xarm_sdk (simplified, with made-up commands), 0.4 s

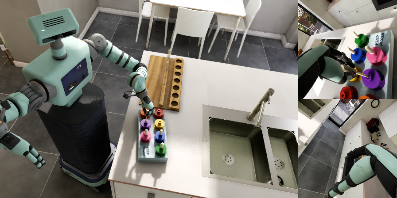R 313 -466 503, 0 0 -100, 100 0 0, 81, tips 13 -10 103, 18 89 104, 3 90 105. L 467 70 186, -1 1 -100, -98 20 1, 5, tips 13 -29 104, 21 -46 105, 5 -48 105. Base. Camera 728 -578 1160, -24 59 -77, 89 46 8
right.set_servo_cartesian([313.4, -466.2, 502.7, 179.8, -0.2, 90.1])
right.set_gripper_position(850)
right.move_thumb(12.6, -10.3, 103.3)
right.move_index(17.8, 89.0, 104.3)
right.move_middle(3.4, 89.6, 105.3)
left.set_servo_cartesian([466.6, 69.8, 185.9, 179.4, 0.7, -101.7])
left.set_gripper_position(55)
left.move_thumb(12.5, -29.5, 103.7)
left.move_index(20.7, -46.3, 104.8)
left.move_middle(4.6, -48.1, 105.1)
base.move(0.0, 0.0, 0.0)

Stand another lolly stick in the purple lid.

right.set_servo_cartesian([313.5, -466.3, 502.6, 179.8, -0.2, 90.1])
left.set_servo_cartesian([466.9, 69.4, 181.6, 179.4, 0.7, -101.7])
left.set_gripper_position(0)
left.move_thumb(13.5, -36.5, 101.7)
left.move_index(19.7, -42.3, 103.8)
left.move_middle(4.6, -44.0, 102.9)
base.move(-0.1, 0.0, 0.0)
